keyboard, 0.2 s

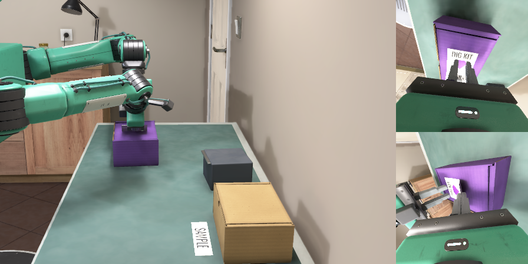R -181 399 1378, -10 71 70, 9 71 -70, 0. L -191 397 1453, 4 97 -24, 99 0 13, 18. Base. Camera 518, 0 29 96, 100 -2 0

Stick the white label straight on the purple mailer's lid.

R> a1 f2 w1 z22 L> f16 s1
